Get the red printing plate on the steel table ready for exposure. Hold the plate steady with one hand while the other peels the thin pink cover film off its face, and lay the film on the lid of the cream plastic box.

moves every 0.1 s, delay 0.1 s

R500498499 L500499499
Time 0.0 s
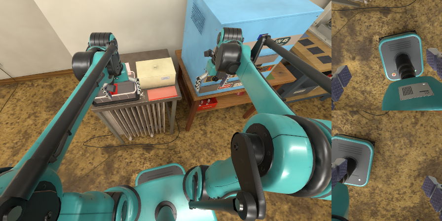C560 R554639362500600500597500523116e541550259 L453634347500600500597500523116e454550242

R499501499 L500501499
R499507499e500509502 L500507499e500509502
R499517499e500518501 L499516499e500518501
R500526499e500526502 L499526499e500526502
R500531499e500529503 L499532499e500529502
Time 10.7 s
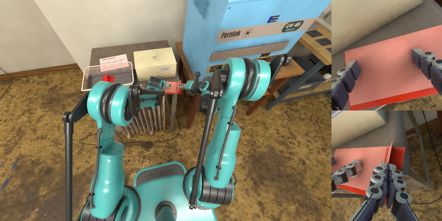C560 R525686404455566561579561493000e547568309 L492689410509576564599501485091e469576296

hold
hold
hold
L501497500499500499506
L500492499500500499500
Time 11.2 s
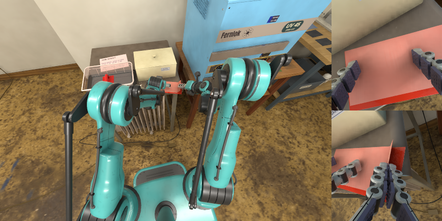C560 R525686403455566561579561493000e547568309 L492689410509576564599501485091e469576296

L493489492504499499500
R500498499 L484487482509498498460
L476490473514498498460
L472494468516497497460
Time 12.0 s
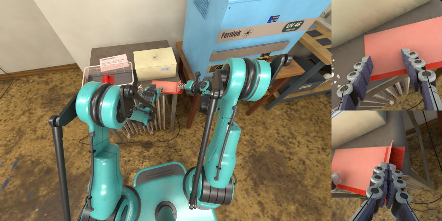C560 R525686403455566560579561493000e547568309 L483686398509561579599501489042e466572292

L496507495
R499498499
R498493499 L499504499500500500500
R497487500
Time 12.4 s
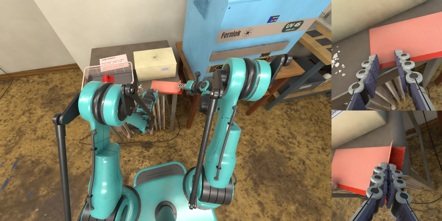C560 R525686403455566560579561493000e547568309 L480688396509557582599500489027e465574294

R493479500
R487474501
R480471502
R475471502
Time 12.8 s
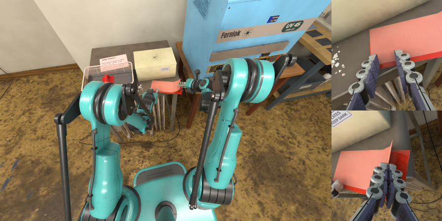C560 R523681404455566560579561493000e545565305 L480688396509555583599500489027e465574295

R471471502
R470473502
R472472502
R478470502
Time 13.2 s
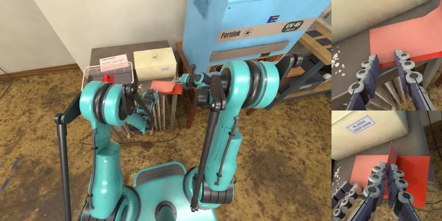C560 R515673404455566560579561493005e542560298 L480688396509555583599500489027e465574295

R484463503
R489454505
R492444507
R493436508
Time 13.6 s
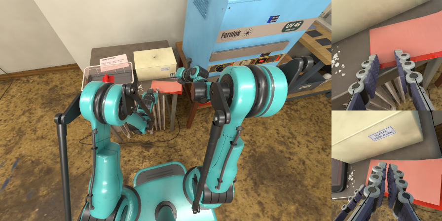C560 R509662406455566560579561493000e540557290 L480688396509555583599500489027e465574295

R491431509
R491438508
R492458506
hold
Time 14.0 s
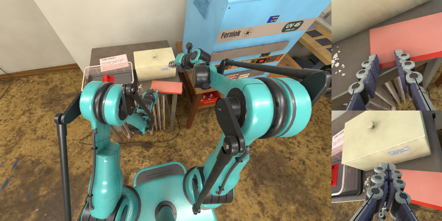C560 R507642408455566560579561492000e539553278 L480688396509555583599500489027e465574295

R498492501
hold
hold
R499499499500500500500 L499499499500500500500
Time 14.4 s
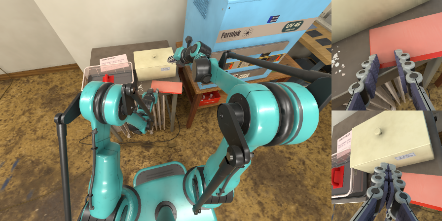C560 R506637409455566560579561493000e539552276 L480688396509555583599500489027e465574295

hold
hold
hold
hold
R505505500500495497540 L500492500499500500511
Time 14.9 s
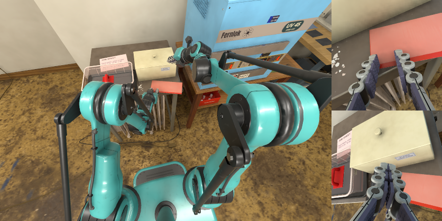C560 R506637409455566560579561493000e539552275 L480688395509555583599500489027e465574295

R511513501499491494540 L501487502498500500540
R518522503499485490540 L508487511493500501540
R521528503498482488540 L516492520488500502540
R523532504498480486535 L522499528483500502540
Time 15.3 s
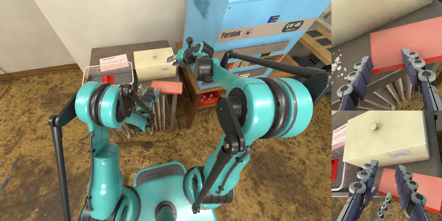C560 R510642410453569555583556501045e540553279 L481685397509558581599500489063e465572293

R523534504498479486500 L524504531482500502500
R522535503498478486500 L521507528483500502500
R520535503498478486500 L517507523486500501500
R518536502498479486500 L511508514491500501500
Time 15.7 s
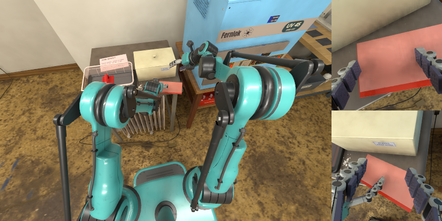C560 R517653411453577543588543520066e542556289 L488687407507573568599500489090e467572292

R516537501498479486500 L506508507
R514538501498479485500 L502507501
R512539501498479485500 L500505499
R510540501498479485500 L499505499
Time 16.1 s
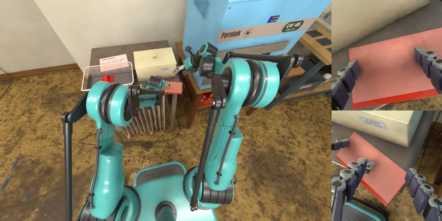C560 R522665412457585531587530540066e543562300 L491689410507577564599500489090e468575295

R508540501498479486500 L499505499499500500500
R505535500498481487500
R503529499498484490500
R501519499498490493500
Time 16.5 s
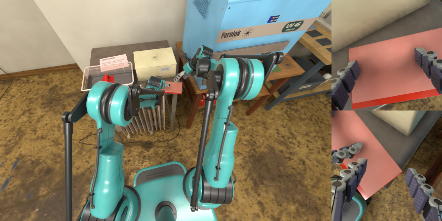C560 R524678413464591520579518558066e543568309 L491689410507577564599500490091e468575296

R500509499499495496500
hold
hold
hold
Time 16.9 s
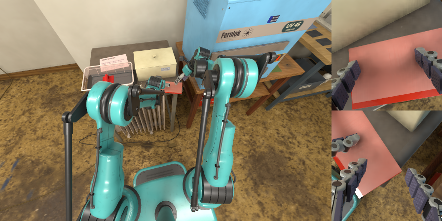C560 R525682412467593517576516563066e542571313 L491689410507577564599500490091e468575296

R499508500
R499516500
R499521500
R498520498
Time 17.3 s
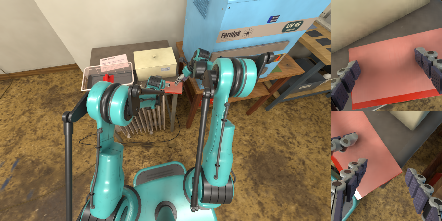C560 R525685413467593517576515563066e542572314 L491689410507577564599500490091e468575296

R496513496
R493506494
R494498495
R495494496500499500500
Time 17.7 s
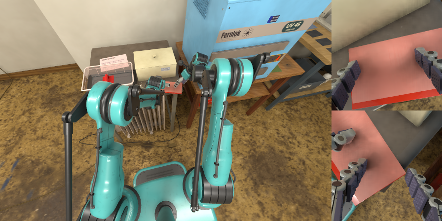C560 R524689412467593517576516563066e542574316 L491689410507577564599500490091e468575296

R497492498
R496490498
R496488498498500503500
R496487498497501505492
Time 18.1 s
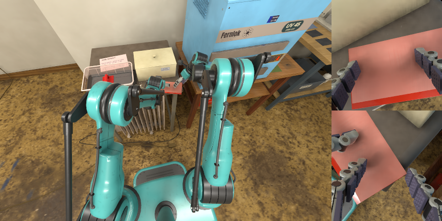C560 R523688411467593517576515563067e542573315 L490689410507577564599500489091e468575296

R497490498497506508500
R499493499499512509486
R500495499501516510500
R500496498501518510491
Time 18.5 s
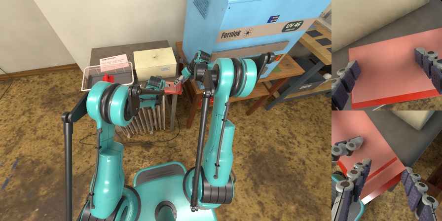C560 R522685411461590517579523557052e543572314 L491689410507577564599500489091e468575296

R501497497501519511500
R501498496501520511493
R502498496501520511500
R502498494501520511494
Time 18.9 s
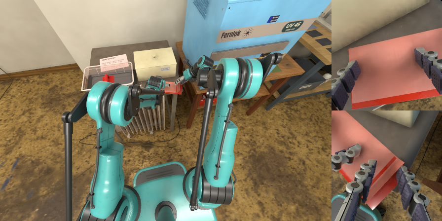C560 R523684410455585527586532540037e545570312 L491689410507577564599500489091e468575296

R502499493501520512500
R502500493501520512493
R502500492502520512500
R502500491502520512493
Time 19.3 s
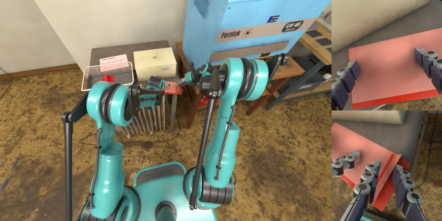C560 R524685408452579538588543521023e546568310 L491689410507577564599500489091e468575296

R502501490503520512500
R502502490503520512494
R501503490503520512500
R501503490503519511500
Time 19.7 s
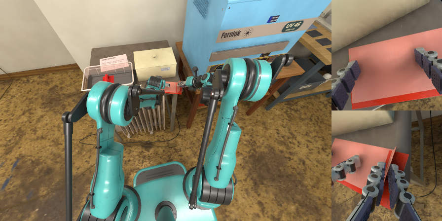C560 R524685405452571552584554503008e547568309 L491689410507577564599500489091e468575296

R500501492503514508500
hold
hold
R499499499500500500492
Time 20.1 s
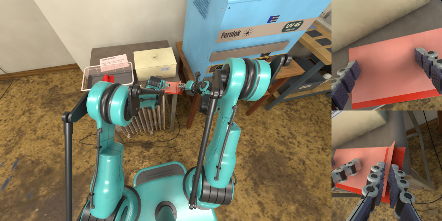C560 R525686403455565561579561493008e547568309 L491689410507577564599500489091e468575296

hold
hold
R500499500500500500500
hold
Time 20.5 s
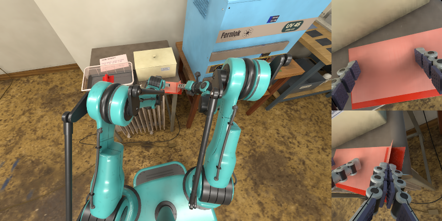C560 R525686403454565560579561493000e547568309 L491689410507577564599500489091e468575296

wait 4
R500499500
hold
hold
L499497500500500500506
L498491498
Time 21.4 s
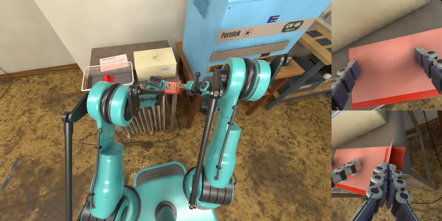C560 R525686403454565560578562493000e547568310 L491689410507577564599500489091e469575296

L493488492504500499500
L487488483509500499460
R499499499 L480491473514500498460
L476495467517500498460
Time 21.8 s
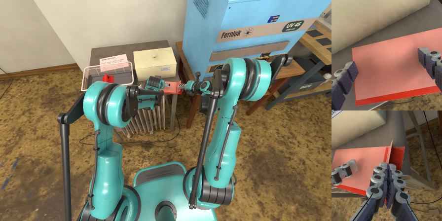C560 R525686403454565560578562493000e547568309 L489687408507575566599500489098e468573293

L476499467517500498460
L478502470515500498460
L485506478510499499474
L492508487
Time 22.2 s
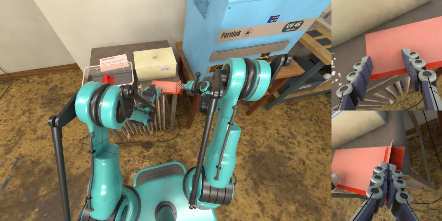C560 R525686403454565561578562493000e547568309 L482686398508562578599500489043e465572292

L497507495
R499498499 L499505498500500500500
R499494499500500501500
R497488500500500502500
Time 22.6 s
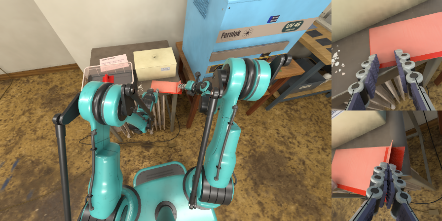C560 R525686403454565560578562493000e547568309 L480688396508557582599500490028e465574294

R494481500501500507500
R490476501501500511500
R483474501502500514500
R477474502502500515500
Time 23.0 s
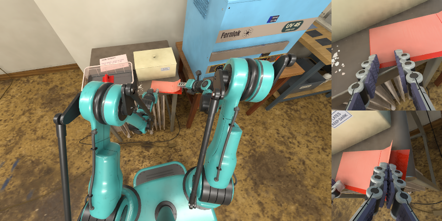C560 R524682403451563561575566493000e547567307 L480688396509556582599500490028e465574295

R473477503502500515500
R470482503502500514500
R472485503
R476486502
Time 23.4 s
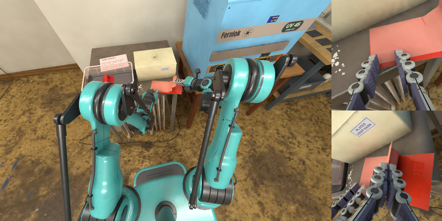C560 R516675404442553561564577494000e546566307 L480688396509556582599500490028e465574295

R483483502
R488482501
R493485501
R496491500
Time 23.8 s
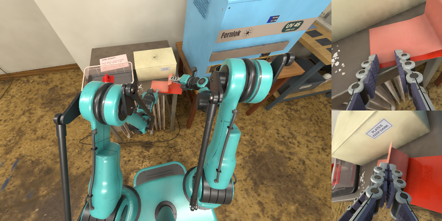C560 R510670405439551562561579494000e544564304 L480688396509556582599500490028e465574295

hold
hold
hold
R498494500501501505500
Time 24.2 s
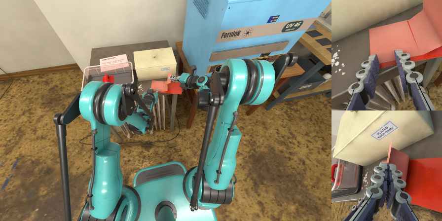C560 R509669405439550562560580495000e543563303 L480688396509556582599500490028e465574295

R497489501502501508500
R497485502502501510500
R499483503502501508500
R501482504502501506500
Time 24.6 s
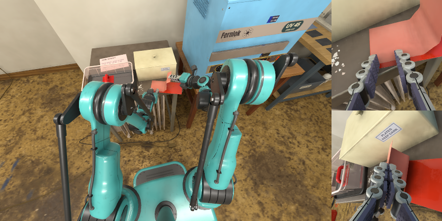C560 R508666405436546562555583495000e544564303 L480688396509556582599500490028e465574295

R503481504501500503500
R510479503500500500500
R516475503500500498500
R518465504500500493500
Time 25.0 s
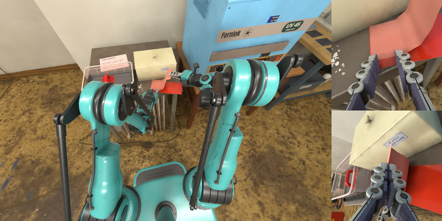C560 R510661407435542563551586496000e545562301 L480688395509556582599500490028e465574295

R515454504499500488500
R502443505499500483500
R488437504499500482500
R473440502500498485500
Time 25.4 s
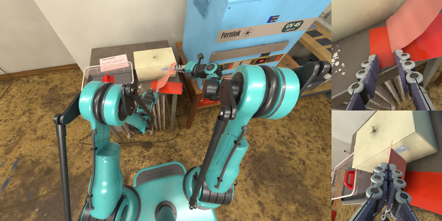C560 R514649408439550562560580495000e544556288 L480688395508556582599500490028e465574295

R463445499500495490500
R457450496501493493500
R455453495501491495500
R454454494501491495500
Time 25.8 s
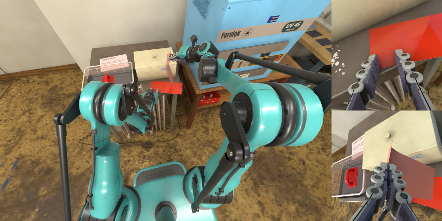C560 R505631409445559559571570496000e540552275 L480688396509556582599500490028e465574295

R454455494501490495500
R454454494501490495500
R455455494501490496500
R460460495500492496500
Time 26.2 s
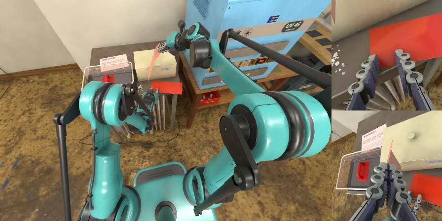C560 R491617407443563554576565504000e539551270 L480688396509556582599500490028e465574295

R467467495500493497500
R478478497
R488488498
hold
